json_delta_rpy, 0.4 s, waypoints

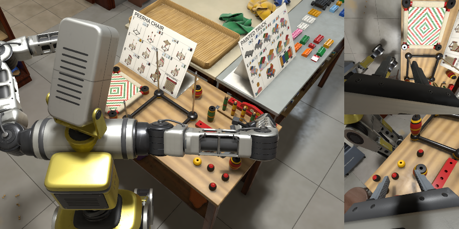R 198 -461 831, -7 71 -70, 100 10 0, 68. L 441 51 992, 0 0 -100, 59 -81 0, 54. Base. Camera -477 -252 1899, 62 -1 -78, -1 -100 0

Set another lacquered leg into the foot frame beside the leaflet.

{"right": {"position": {"x": -29.0, "y": -86.3, "z": -13.8}, "rotation": {"roll": -1.6, "pitch": -0.2, "yaw": -7.3}}, "left": {"position": {"x": 0.0, "y": 0.0, "z": -0.1}}}
